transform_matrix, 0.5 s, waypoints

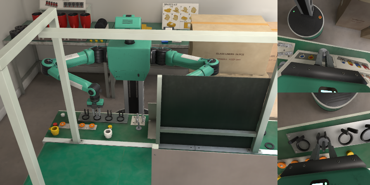R 467 -198 51, 1 0 -100, -1 100 0, 28. L 435 314 133, -42 0 -91, -1 100 0, 10. Base. Camera 1988 274 1293, -82 -9 -56, -10 100 -2
right matrix: -1.000 -0.008 0.010 0.467 -0.008 1.000 -0.003 -0.198 -0.010 -0.003 -1.000 0.051; gripper: 0.028
left matrix: -0.908 -0.009 -0.419 0.435 -0.009 1.000 0.000 0.314 0.419 0.004 -0.908 0.133; gripper: 0.010
base: 0.000 0.000 0.000

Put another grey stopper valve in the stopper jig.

right matrix: -0.972 -0.236 0.010 0.501 -0.236 0.972 -0.001 -0.209 -0.009 -0.003 -1.000 0.093; gripper: 0.035
left matrix: -0.908 -0.008 -0.418 0.452 -0.008 1.000 -0.001 0.119 0.418 0.002 -0.908 0.125; gripper: 0.000
